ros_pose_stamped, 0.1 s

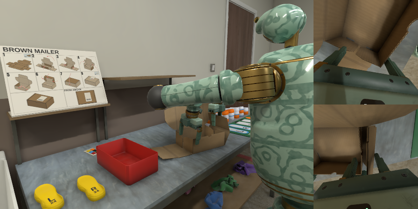R 488 -123 116, -1 0 -100, 11 -99 0, 51. L 482 109 78, 17 0 -99, -98 -6 -17, 110. Base. Camera -213 759 422, 83 -54 -17, -55 -84 -2
right_pose: {position: {x: 0.4882, y: -0.1225, z: 0.1160}, orientation: {x: 0.999, y: 0.054, z: -0.004, w: 0.001}}
right_gripper: {position: 0.0509}
left_pose: {position: {x: 0.4815, y: 0.1087, z: 0.0777}, orientation: {x: -0.726, y: 0.683, z: -0.061, w: 0.059}}
left_gripper: {position: 0.1098}
base: {forward: 0.0000, left: 0.0000, turn_left: 0.000}

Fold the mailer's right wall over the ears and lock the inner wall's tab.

right_pose: {position: {x: 0.4680, y: -0.1066, z: 0.1136}, orientation: {x: 0.962, y: 0.273, z: -0.001, w: -0.001}}
right_gripper: {position: 0.0909}
left_pose: {position: {x: 0.4810, y: 0.1094, z: 0.0710}, orientation: {x: -0.727, y: 0.684, z: -0.050, w: 0.048}}
left_gripper: {position: 0.1097}
base: {forward: 0.0000, left: -0.0001, turn_left: 0.000}
